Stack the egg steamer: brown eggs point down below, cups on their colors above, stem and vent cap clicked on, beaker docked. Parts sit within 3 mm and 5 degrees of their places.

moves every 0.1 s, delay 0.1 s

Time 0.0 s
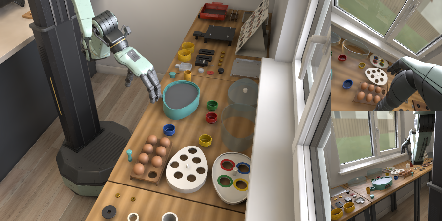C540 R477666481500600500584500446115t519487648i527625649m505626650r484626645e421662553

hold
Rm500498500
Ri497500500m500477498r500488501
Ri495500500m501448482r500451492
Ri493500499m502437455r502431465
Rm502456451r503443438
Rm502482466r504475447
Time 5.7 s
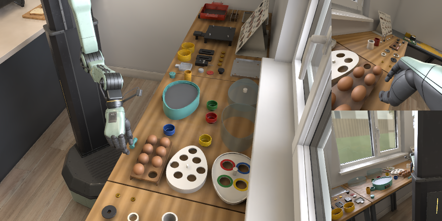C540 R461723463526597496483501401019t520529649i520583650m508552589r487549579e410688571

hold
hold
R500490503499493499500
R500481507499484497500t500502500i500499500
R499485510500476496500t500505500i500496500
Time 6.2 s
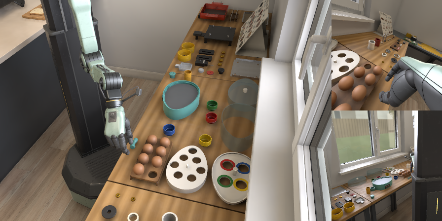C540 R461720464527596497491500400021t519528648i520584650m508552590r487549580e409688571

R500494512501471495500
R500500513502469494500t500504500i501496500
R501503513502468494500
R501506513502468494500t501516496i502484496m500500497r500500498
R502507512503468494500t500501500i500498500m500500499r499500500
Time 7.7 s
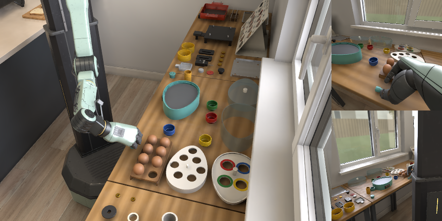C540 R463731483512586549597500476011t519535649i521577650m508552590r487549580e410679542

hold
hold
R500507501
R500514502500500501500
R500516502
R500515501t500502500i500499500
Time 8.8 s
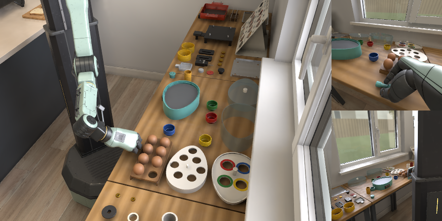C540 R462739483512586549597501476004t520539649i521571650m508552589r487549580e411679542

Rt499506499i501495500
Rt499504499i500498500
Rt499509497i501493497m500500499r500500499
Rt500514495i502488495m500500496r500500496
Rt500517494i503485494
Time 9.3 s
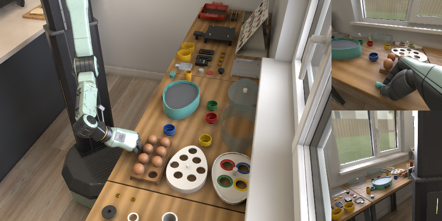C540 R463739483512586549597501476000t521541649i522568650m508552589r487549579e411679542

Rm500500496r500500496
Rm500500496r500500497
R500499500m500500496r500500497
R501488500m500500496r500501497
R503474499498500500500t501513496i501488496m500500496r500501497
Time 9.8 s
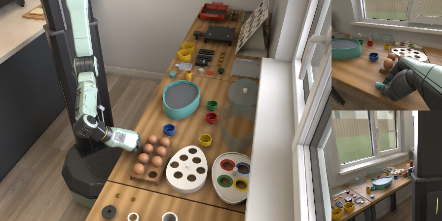C540 R463738483512586549597501476000t520543648i523568650m508553582r487549573e410680542

R509463496493500501500t502511497i501489496m500500496r500501497
R516456494488500503500t503513496i502487495m500500497r500501497
R526458489482500505500t503515496i502486495m500501497
R536464484475501507500t503516495i502486495r500501498
R543474481470501508500m500501499r500501499
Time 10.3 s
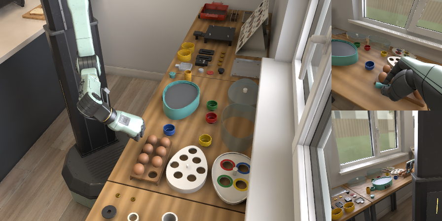C540 R472718478506596527597500475000t520543649i522567650m508553576r486550568e415681547

R545483480468501508500
R544492480468501508500
R544498480467500508500
R544503480467500509500
R543507480468501509500
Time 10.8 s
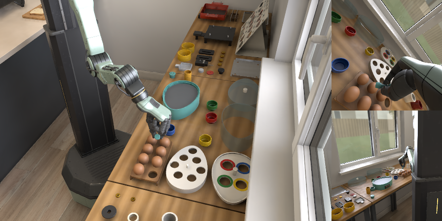C540 R496711464491594467596501474000t520543649i522568650m508554576r486551568e426682555

R540511482471501507500
R533514485475500506500
R528516486478500506500
R525519487480500505500
R521524490484499504500
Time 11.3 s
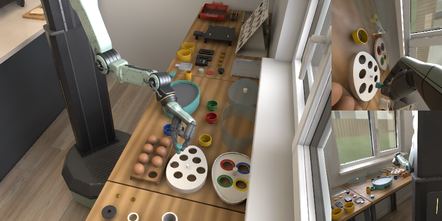C540 R514716453478566428596500471000t520543649i522568650m508554576r486551568e434680558

R515525493488499503500
R507516497494499502500
hold
Rt504515495
Rt504510497i502491497
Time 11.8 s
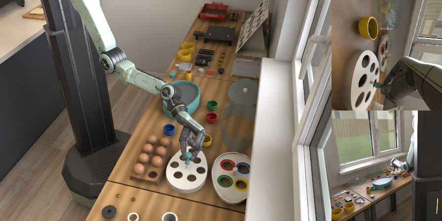C540 R520723451477554419596500472000t520543649i522568650m508554576r486551568e437679557

Rt503507498i501494498
hold
hold
Rt501507498m500500501
R500501500500500499500
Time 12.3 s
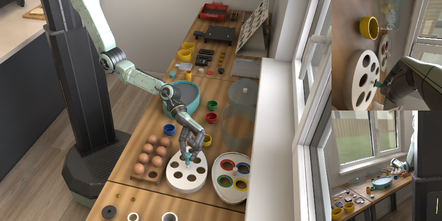C540 R520723451477555419596500472000t522542649i522568650m508554576r486551568e437679557

R501502500500500498500
R501503500500500498500
R500503500
R500503500500500499500
R500503500
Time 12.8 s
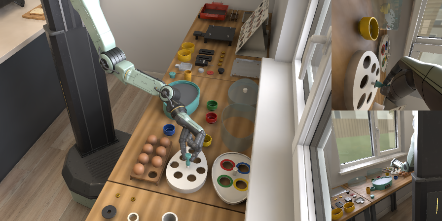C540 R520724451478555420596497472000t522542649i522568650m508554577r486551568e437679557

R500504500
R500505500
R500504500
R500502500
hold
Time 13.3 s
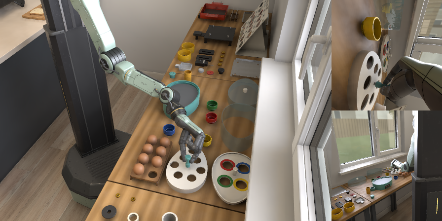C540 R520727451478555420596497472000t522542649i522568650m508554577r486551568e437679557

hold
hold
hold
hold
R500502500500500501500
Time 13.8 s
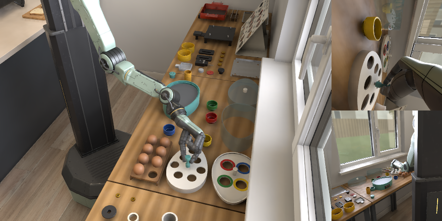C540 R520727451478555420596497472000t522542649i522568650m508554577r486551568e437679557

R500504500t500505499i500495499
R500504500t500502500i500498500
Rt500499500i500500499
Ri500500499
Ri500501500
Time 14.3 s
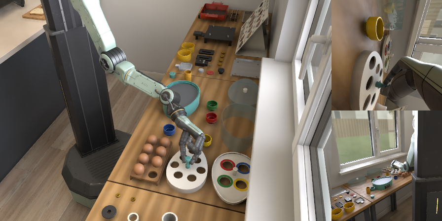C540 R520728451478555419596498472002t521540649i522569650m508554577r486551568e438679557

Rt501499499i500502500
Rt501497500i500503500
Rt500494500i499507500m500500502r500499503
Rt499492500i499510500m500498508r500498507
Rt498491500i498510500m500500506r500497508
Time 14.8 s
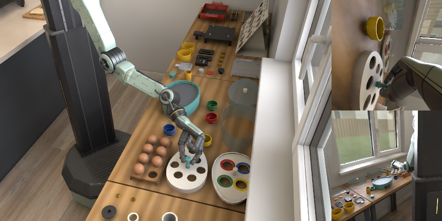C540 R520728451478555419596498472011t521535649i521577650m508553580r487550571e438679557

Ri499507500m500500503r500499507
Rm500499504r500500505
Rm500498505r500500503
R500497500
R500482499501503500500t500499500i500501500m500501503r500500501
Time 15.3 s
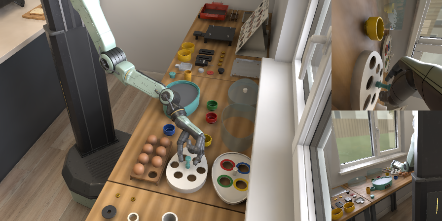C540 R520728451478555419596498472020t520529649i520584650m508551588r487548579e438679557

R501467499504507499500
R504462499509515496500
R505466499513524494500
R505474498514528492500
R505483498514528491500
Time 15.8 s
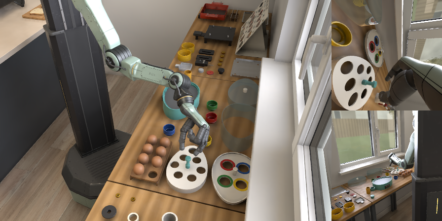C540 R521711451461571441582498442022t520528649i520585650m508553589r487549580e448672551

R503488497513528490500
R502491497511528488500
R501494498509528486500
R501497498508527486500
R501499499507527485500
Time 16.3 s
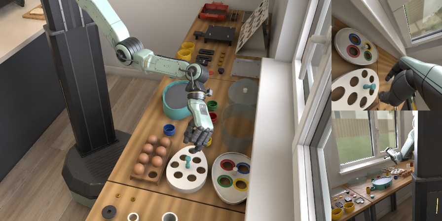C540 R522708451459589481540498408022t520528649i520585650m508553589r487549580e461658541

R500500499505527484500
R499501499503527484500
R499503500502527484500
R499504501500527484500
R499505502498527484500
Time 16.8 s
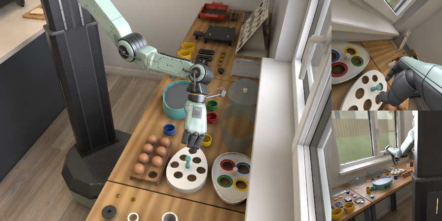C540 R523710452486599501488500401022t520528649i520585650m508553589r487549580e464653536

R499507502496528484500
R499508502494528485500
R499510503493527486500
R500512504492526486500
R501513504492522489500
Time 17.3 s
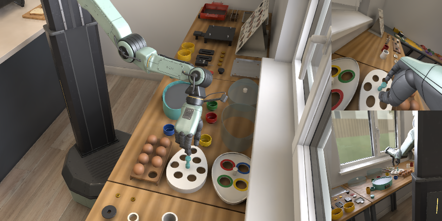C540 R524715453514599490439500421022t520528649i520585650m508553589r487549580e463655539

R501513503494516493500
R500514502497509497500
R499516501
R499519502500500500500
R498526503
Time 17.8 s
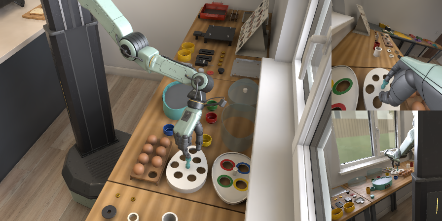C540 R524720453518596479427499431021t520528649i520583649m508553589r487549580e465653539

R499531503i499502501
R499536504
R500537504i498505502
hold
Ri498506503
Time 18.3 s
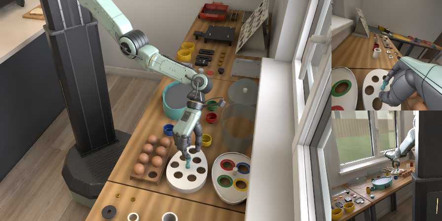C540 R523720453517596476427496432020t520528649i521581648m508553590r487549580e467652539

Ri497507504
R499536504
Ri497508503
Ri497509502
R498534503
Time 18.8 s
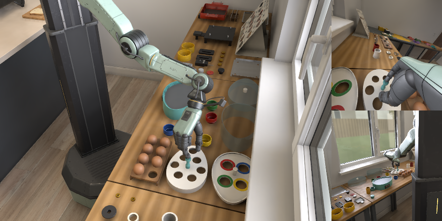C540 R524720454516596475427495432020t520528649i520583650m508553590r487549580e467652540

R499516501i497509502
R499498499
R494489493
R489486489
R487494490i501496499
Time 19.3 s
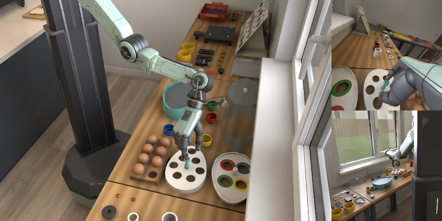C540 R522716451517597481428499431025t520528649i518591652m508553590r487549580e463655539

R488506492i501494498
R495508495
Ri500498499
hold
R499499500
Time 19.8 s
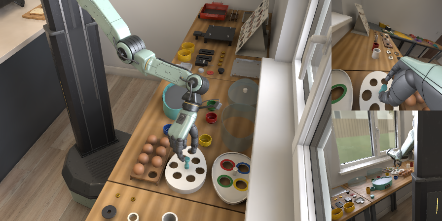C540 R519718449518597482428500431022t520528649i520585650m508553590r487549580e462656538

hold
hold
hold
hold
R498507500500499500500
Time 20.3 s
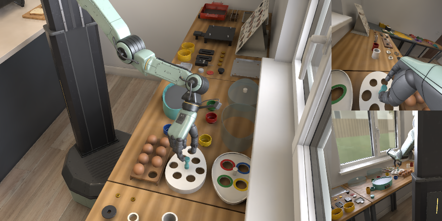C540 R519718449518597482428500431022t520528649i520585650m508553590r487549580e462656538

R497513499
R498516499
R500516500
R500516500
R500514501t500502500i500499500
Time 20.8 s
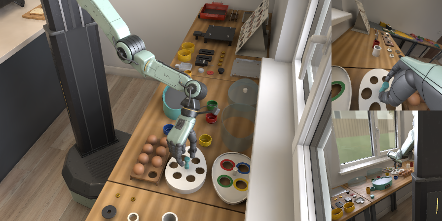C540 R518726448518597482428500430022t520528649i520585650m508553590r487549580e462655537

R499510501t500505500i501495500
R500506500
Rt499505500i500495500
Rt499505500i500496500
Rt500505500i500496500
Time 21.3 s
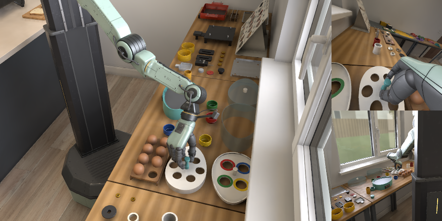C540 R518729448518597482428500430012t519535649i520579650m508553590r487549580e463654537

Rt500505500i500495500
Rt500505500i500495500
Rt500505500i501495500
Rt500505500i501495500
Rt500505500i501495500
